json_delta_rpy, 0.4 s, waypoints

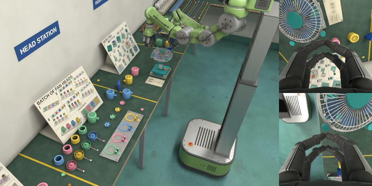R 463 -155 214, 1 0 -100, 100 -1 1, 0, tips 19 -6 146, 18 7 146, -18 6 146, -18 -7 146. L 616 3 259, -1 0 -100, 33 94 0, 0, tips 18 5 146, 18 -8 146, -18 -6 146, -18 7 146. Base. Camera 70 1599 1197, 27 -72 -64, -93 -38 3

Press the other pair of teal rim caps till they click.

{"right": {"position": {"x": 0.0, "y": 0.3, "z": -0.1}, "rotation": {"roll": 0.0, "pitch": 0.1, "yaw": 0.0}, "thumb": {"thumb_x": 0.0, "thumb_y": 2.6, "thumb_z": -1.1}, "index": {"index_x": 0.0, "index_y": -3.1, "index_z": -1.2}, "middle": {"middle_x": 0.0, "middle_y": -2.4, "middle_z": -1.2}, "ring": {"ring_x": 0.0, "ring_y": 2.4, "ring_z": -1.2}}, "left": {"position": {"x": 3.6, "y": -2.4, "z": -40.7}, "rotation": {"roll": -0.4, "pitch": -0.5, "yaw": 18.1}, "thumb": {"thumb_x": 0.0, "thumb_y": -2.4, "thumb_z": -1.2}, "index": {"index_x": 0.0, "index_y": 3.2, "index_z": -1.2}, "middle": {"middle_x": 0.0, "middle_y": 4.5, "middle_z": -1.8}, "ring": {"ring_x": 0.0, "ring_y": -3.3, "ring_z": -1.5}}}
